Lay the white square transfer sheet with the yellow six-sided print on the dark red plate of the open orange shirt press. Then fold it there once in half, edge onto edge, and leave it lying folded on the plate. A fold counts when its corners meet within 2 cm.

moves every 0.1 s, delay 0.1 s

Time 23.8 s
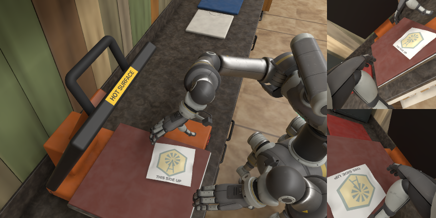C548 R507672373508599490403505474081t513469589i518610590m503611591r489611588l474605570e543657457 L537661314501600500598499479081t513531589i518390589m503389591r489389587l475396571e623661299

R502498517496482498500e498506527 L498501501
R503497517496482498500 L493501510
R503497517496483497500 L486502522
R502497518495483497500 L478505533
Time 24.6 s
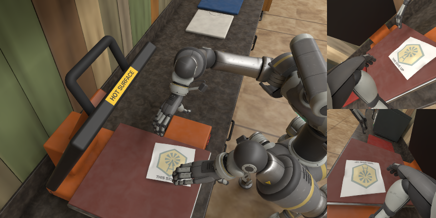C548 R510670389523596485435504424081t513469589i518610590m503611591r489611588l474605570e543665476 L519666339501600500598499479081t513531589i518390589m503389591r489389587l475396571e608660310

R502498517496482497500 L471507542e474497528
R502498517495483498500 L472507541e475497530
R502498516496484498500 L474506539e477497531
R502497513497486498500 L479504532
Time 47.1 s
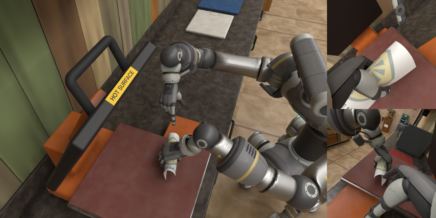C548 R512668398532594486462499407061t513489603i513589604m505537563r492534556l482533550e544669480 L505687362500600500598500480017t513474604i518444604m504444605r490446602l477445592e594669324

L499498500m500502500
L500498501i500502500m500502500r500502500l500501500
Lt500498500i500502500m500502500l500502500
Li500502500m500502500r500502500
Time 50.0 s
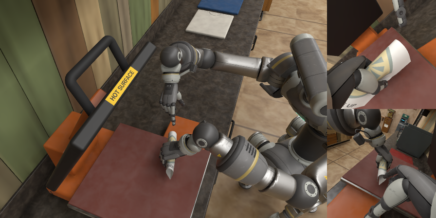C548 R512668398532594486462499407061t513489603i513589604m505537563r492534556l482533550e544669480 L505686362500600500598500480000t514463603i518452605m504454604r490457603l477455592e594668325

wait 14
L501500499501501504500
L502500499502503508500
L502501497503504512500
L502500498504504515500
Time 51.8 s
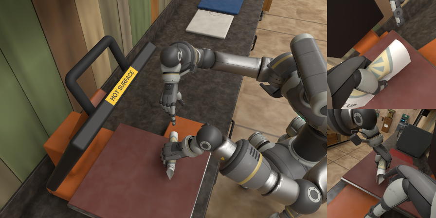C548 R512668398532594486462499407061t513489603i513589604m505537563r492534556l482533550e544669480 L505686361486599504596514476000t514463603i518452605m504454604r490457603l477455592e597672320

L503501498504504516500
L503501498504505517500
L503501498504505517500
L503501497504504516500e517518486
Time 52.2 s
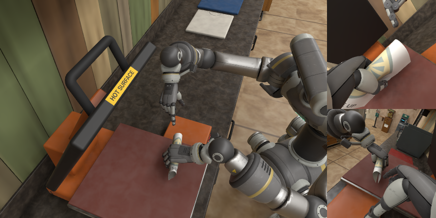C548 R512668398532594486462499407061t513489603i513589604m505537563r492534556l482533550e544669480 L506686361462592511587540471000t514462603i518452605m504454604r490457603l477455592e605682312

L502501498504504516500
L502501498504505516500
L502502498504505516500
L502502498504505516500
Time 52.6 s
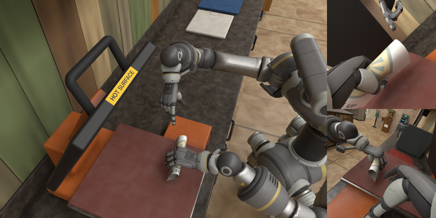C548 R512669398532594486462499407061t513489603i513589604m505537563r492534556l482533550e544669480 L506686360444581519575559469000t514462603i518452605m504454604r490457603l477455592e612690308

L503502498504505517500
R500500499 L502502498504504517500
R498501491 L502503498504504516500
R494502481 L501503499504504514500
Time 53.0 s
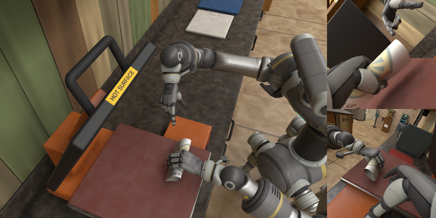C548 R511669395532594486462499407061t513489603i513589604m505537563r492534556l482533550e544669478 L506686360426561528553579469000t514462603i518452605m504454604r490457603l477455592e618699306

R492502471 L501503497503503510500
R491502467 L501505498502502506500
R493501472 L501508499501501503500
R495502481 L500510500
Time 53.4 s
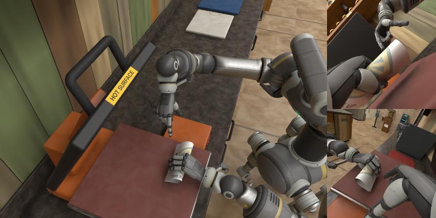C548 R508669384532594486462499407061t513489603i513589604m505537563r492534556l482533550e542667466 L507688359422554532545584469000t514462603i518452605m504454604r490457603l477455592e620701306

R497501491 L499507500
hold
hold
R500500500
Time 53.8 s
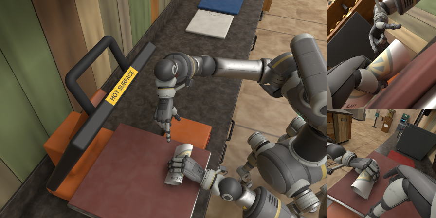C548 R507670381532594486462499407061t513489603i513589604m505537563r492534556l482533550e542667464 L506690359422554532545584469000t514462603i518452605m504454604r490457603l477455592e620702306

hold
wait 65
R497501489500503500500
R492503476500506500500
R489507465499506498500
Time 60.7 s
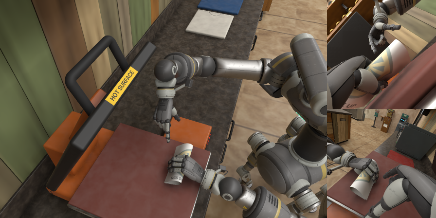C548 R506670378531594485459499409061t513489603i513589604m505537563r492534556l482533550e542666459 L506690359422554531545584469000t514462603i518452605m504454604r490457603l477455592e620702306

R487511460498505495500
R490515463497502493500
R495518470495501492500
R500520482493500489500
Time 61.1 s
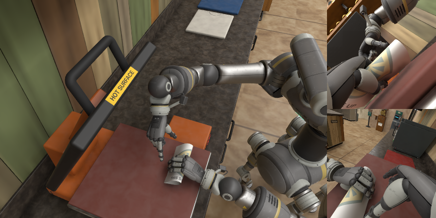C548 R502676360540589479454500411061t513489603i513589604m505537563r492534556l482533550e544667443 L506690359422554532545584469000t514462603i518452605m504454604r490457603l477455592e620702306

R504520492493500487500
R505519497494500489500
R505516499496500492500e499514506
R503514499498500496500e499509506
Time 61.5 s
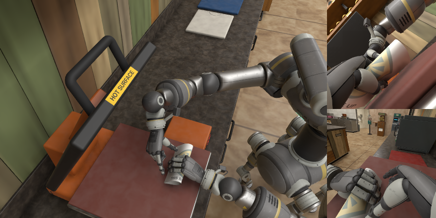C548 R504684358553580472455499411061t513489603i513589604m505537563r492534556l482533550e543675443 L506690359422554532545584469000t514462603i518452605m504454604r490457603l477455592e620702306

R501513500
R502512499
R502509499
R502508499 L501500500
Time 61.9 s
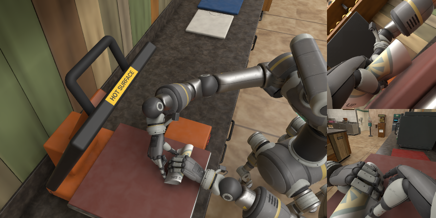C548 R505689357555579471454499411061t513489603i513589604m505537563r492534556l482533550e543678444 L506690359422554532545584469000t514462603i518452605m504454604r490457603l477455592e620702306

R502508499
R502507500
R501505500
R500503500
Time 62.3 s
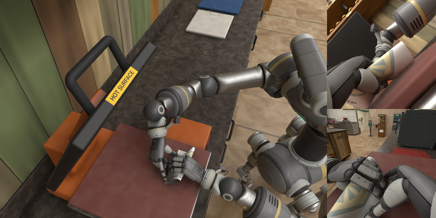C548 R506692357555579471454499411060t514490603i513589604m505537563r492534556l482533550e543680445 L507690359422554532545584469000t514463603i518452605m504454604r490457603l477455592e620702306

hold
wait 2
Rt497499499
hold
hold
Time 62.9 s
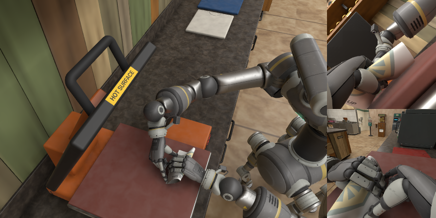C548 R506692357555579472455499411061t514490603i513589604m505537563r492534556l482533550e543680445 L507690359422554532545584469000t514463603i518452605m504454604r490457603l477455592e620702306

Rt496499499
hold
hold
hold
Rt496497498
Rt496496497
Rt496497498
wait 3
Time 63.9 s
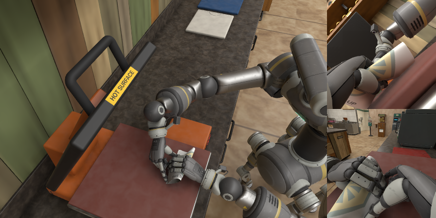C548 R506692357555579471454499411062t512488601i513589604m505537563r492534556l482533550e543680445 L507690359422554532545584469000t514463603i518452605m504454604r490457603l477455592e620702306

hold
hold
hold
hold
hold
hold
hold
Rt496497498
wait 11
L500499500t500497499i499503499m500500501r500498500l499499500
L500497500t499508501i499495500m500492501r499489501l498490501
Rt497497499 L500497499t499520502i500486501m500486501r499479501l499483501
L500497499t499523501i500483500m500486500r500484500l500480500
L501498500t499519500i500487500m500486500r501491499
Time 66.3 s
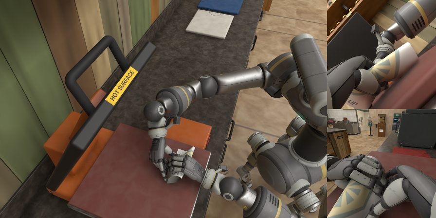C548 R506692357555579472454499411065t512485600i513589604m505537562r492534556l482533550e543680445 L507689359422553531545584469016t513473604i518444606m504445605r489443604l475443593e620702305

L501499500t500515500m500492500r501494499l501493499
Rt498501500 L502500499t500514500r500495499l501497499
Rt499502500 L504500498t500514501
L505500498t500513501
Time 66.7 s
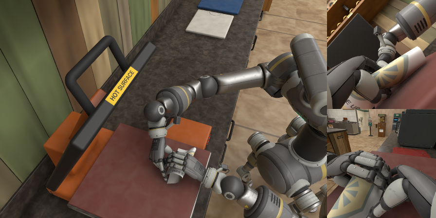C548 R506692357555579471454499411066t512485600i513589604m505537562r492534556l482533550e543680445 L508687359421553531545584469036t513483603i517435605m503434605r490435602l477433592e621701305

L505501498t500512501
Rt499500500 L508501497
Rt499500501 L513501495
L521501491t501509500
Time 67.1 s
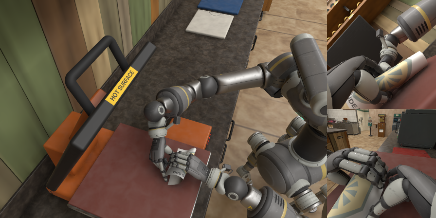C548 R506692357555579471454499411066t512485600i513589604m505537562r492534556l482533550e543680445 L512686357421553531545584469041t512488604i517435605m503434605r489434602l477432591e624702303

L528500489t500503500i500501500m500501500r500502500l500503500
Rt498501500 L530498488t500496500i500505500m500504500r500505500l500506500
Rt498502500 L527495490499500498500t500495500l500506500
Ri500499500 L517492494498499493500t500494500i500505500m500504500r500505500l500506500
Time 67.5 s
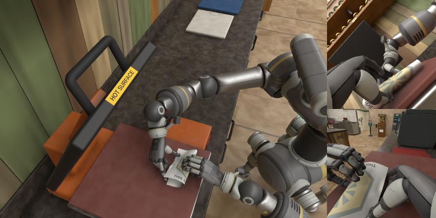C548 R506692357555579471455499411066t512484600i513589604m505537562r492534556l482533550e543680445 L524684352422555531546583469037t512487604i517439605m504437605r489438602l477437591e635701297

Ri500497500 L507490498497499487500t500495500i500504500m500504500r500505500l500505500
Ri500497501 L500488501496498483500t500496500i500504500m500504500r500505500l500505500e490469495
Ri500495502 L498487501495497482500t500496500i500504500m500504500r500505500l500505500
Rt499501501i500495502 L497488502495498482500t500496500i500504500m500504500r500505500l500505500
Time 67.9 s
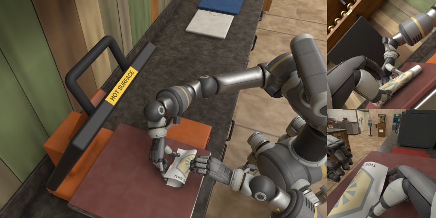C548 R506692357555579471454499411065t512485600i513588604m505537562r492534556l482533550e543680445 L526680351434570526562571467028t513483604i517443605m504441605r489443602l477442591e632690295

Ri500494502 L496491504496498482500t500496500i500504500m500504500r500505500l500505500
Ri499494501 L495493507496497483500t500496500i500504500m500504500r500505500l500505500
L495495510495496483500t500496500i500504500m500504500r500505500l500504500
Ri499495501 L494499513495495484500t500495500i500505500m500504500r500505500l500504500
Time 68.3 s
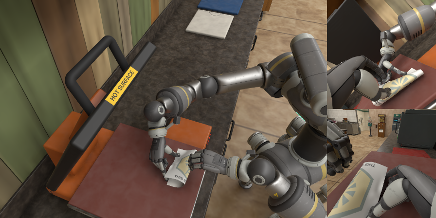C548 R506692357554579471454499411063t512485600i514584605m505537562r492534556l482533550e543680445 L525677354454587518580549466019t513478604i517447605m504446605r489449602l477448592e623679298

Rt500501500 L494504516495494484500t500495500i500505500m500504500r500505500l500504500
Ri499495501 L494506517495494484500t500495500i500505500m500504500r500505500l500504500
L494506517495494484500t500495500i500505500m500504500r500505500l500505500
L495505513496496487500t500495500i500505500m500504500r500504500
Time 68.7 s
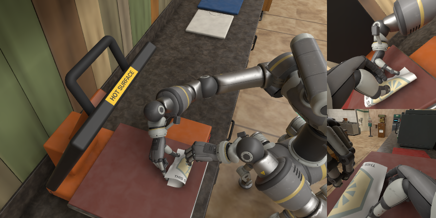C548 R506692357554579471454499411063t512485600i514584605m505537562r492534556l482533550e543680445 L523679360476597508592525470008t513473604i517453605m504451605r489455602l477453592e611672306

Rt500501501i499495501 L496503509497497491500t500495500i500505500m500504500
Rt500503502i498495501 L498502505t500495500m500505500
Ri498494501 Lt500495500m500505500
Rt500503501 L500500500500500500500t500495500m500503500
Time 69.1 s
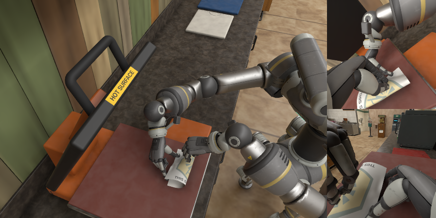C548 R506692357554579471454498411061t513486601i513583606m505537562r492534556l482533550e543680445 L522680364487599504595513473000t513468605i517457606m504456605r489458602l477456592e607669310

Lt500495499i500503499m500501500
Lt501490497i500506498m500502499
Rt499500500 Lt500496499i500503499m500501500
Rt499498499 Lt500496499
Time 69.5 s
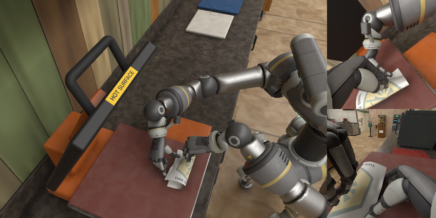C548 R506692357554579471454498411059t513488602i513582606m505537562r492534556l482533550e543680445 L522680364487599504595513473000t512465605i518458606m504458605r489458602l477456592e607669310

Lt500497499
hold
Rt499501501 Lt501497499
Rt500502502
Rt500503502 Lt501496499
hold
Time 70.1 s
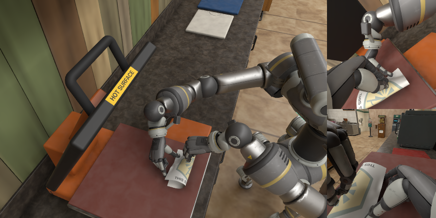C548 R506692357554579471454498411060t513487602i513582606m505537562r492534556l482533550e543680445 L522680364487599504595513473000t512466605i518458605m504458605r489458602l477456592e607669310

Rt499503501
Rt499503501
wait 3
Rt498502500i499496500
hold
hold
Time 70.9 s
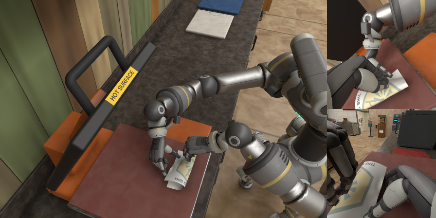C548 R506692357554579471454499411057t514490603i513582605m505537562r492534556l482533550e543680445 L522680364487599504595513473000t512466605i518458605m504458605r489458602l477456592e607669310

Rt497501500
Ri498496501
Ri499495501
Lt500497499i500501500
Ri499494501
Rt497501500
Lt501496499i499503499
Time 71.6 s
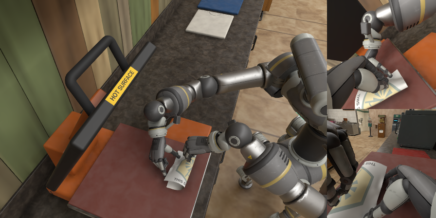C548 R506692357554579471454498411056t513490603i513580606m505537562r492534556l482533550e543680445 L522680364487599504595513473000t512465605i517457606m504458605r489458602l477456592e607669310

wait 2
Li500503499
hold
Rt497501499
hold
Ri499496501
Rt498504501 L500501500
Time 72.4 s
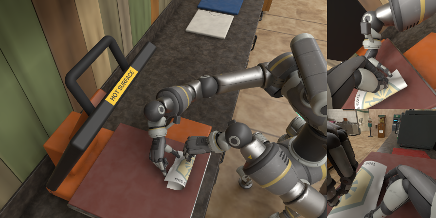C548 R506691357554579471454499411056t513490602i513580606m505537562r492534556l482533550e543680445 L522680364487599504595513473000t512465605i518457606m504458605r489458602l477456592e607669310

Rt498505501 L503506505500501500500
L506513512
Ri500498500 L507516511500501500500e502505498
L506516506
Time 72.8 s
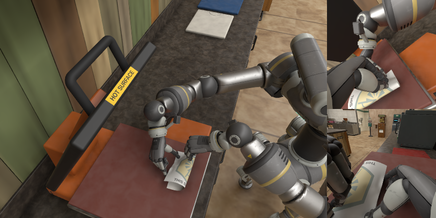C548 R506691357555579471454499411054t513492603i513580606m505537562r492534556l482533550e543679445 L525685368487599504595514472000t512465605i518457606m504458605r489458602l477456592e607671309

Ri499499500 L505516501
Ri499500500 L504515499t501491497i499508497m500502499r500504500l500504500
L503512498t501487495i499511496m500503498
L501509499
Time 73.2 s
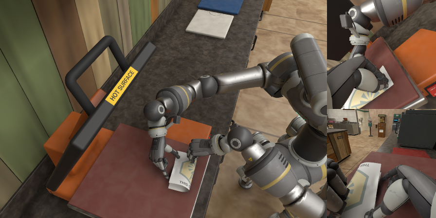C548 R506691357555579471454499411053t513493603i513580606m505537562r492534556l482533550e543679445 L527690368487599504595514472000t512464605i518459605m503459605r489460602l477459592e609675307

Ri499501499 L500505500
hold
hold
hold
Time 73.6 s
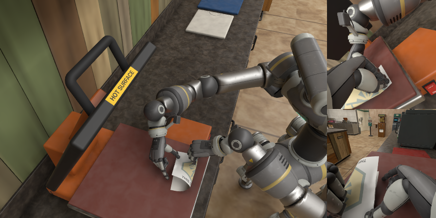C548 R506691357555579471455499411054t513493603i513581605m505537562r492534556l482533550e543679445 L527691368487599504595514472000t511463604i519461605m503459605r489462602l477460592e610675307

Lt503489496
hold
Ri500499500
hold
Ri500498501
hold
Ri500497501
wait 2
Rt498501500
Rt499501500
Ri499499500
Rt500501500
hold
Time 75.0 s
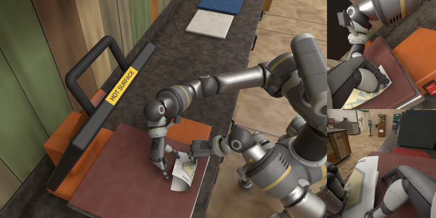C548 R506692357554579471454499411052t514494603i513580606m505537562r492534556l482533550e543679445 L527691368487599504595514472000t511463604i519461604m503459605r489462602l477460592e610675307

Rt500501500
Rt500501500
Rt501501500
Ri499500500
Rt502500500
Rt499498501
Rt498497501
Rt498497500
Rt498497499i499501499
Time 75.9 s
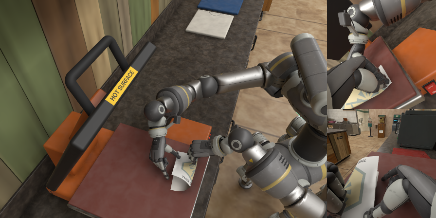C548 R506692357554579471454498411055t514491604i513580606m505537562r492534556l482533550e543680445 L527691368487599504595514472000t511463604i519461604m503459605r489462602l477460592e610675307

hold
Rt498498499
hold
hold
Ri498500501
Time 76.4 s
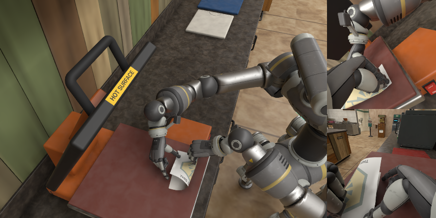C548 R506692357554579471454499411057t513489603i513581605m505537562r492534556l482533550e543680445 L527691368487599504595514472000t511462604i519461604m503459605r489462602l477460592e610675307

Ri498499501
Rt498500500
Rt499501500
Rt499502500i499500499
Rt499503500i499501499
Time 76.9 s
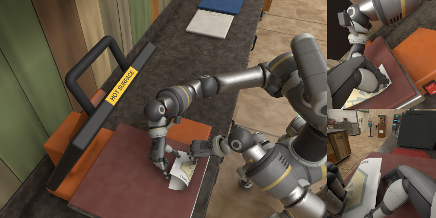C548 R506692357554579471454499411057t513489603i513581606m505537562r492534556l482533550e543680445 L527691368487599504595514472000t511462604i519461604m503459605r489462602l477460592e610675307

Ri499501499
Rt499504501 L498496499
L498486499
Rt498504501 L498479494500499500500
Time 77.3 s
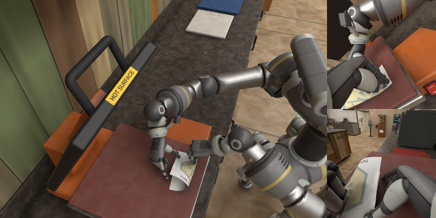C548 R506692357555579471455499411056t514491603i513581605m505537562r492534556l482533550e543680445 L527688367487599504595513472000t511462604i519461604m503458605r489462602l477460592e609674308

L496480487500497500500
Rt498502500i499499500 L494489478500494500500
Rt497501499 L493500474500493500500e507496494
Ri499498501 L495508479500495500500t502498499i498499500m500501500r500496500l500496500
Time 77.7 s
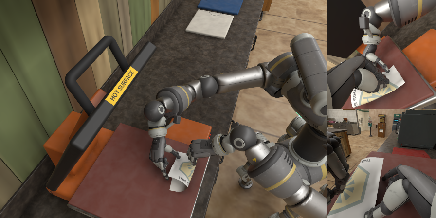C548 R506692357555579471455499411054t514493603i513582605m505537562r492534556l482533550e543680445 L524683358487599503597514480000t511462604i519461604m503458605r489462602l477460592e611670306

Rt497501500 L498513489
Ri499497500 L500517497t502497499
Ri499498500 L500517499t503492498i499506498m501503499r500503500l499501500
Rt497501500 L500514499t503487495i499508496m501503498l500504500
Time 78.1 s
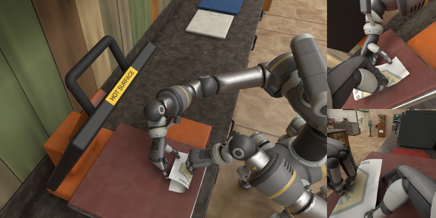C548 R506691357554579471454499411054t513493603i513581606m505537562r492534556l482533550e543680445 L524689356487599503597514480000t510465604i517460605m503459605r489459602l477457592e612674305

L500510500l500504500
L500506500m500503498
Li499508497
hold
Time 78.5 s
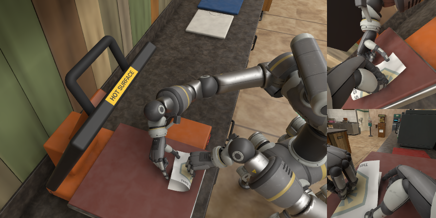C548 R506691357554579471454499411054t513493603i512581606m505537562r492534556l482533550e543679445 L525691356486599503597514481000t510462603i517460605m503458605r489462602l477460592e613675304

Ri500498501
Rt498501500 Lt504490496
hold
hold
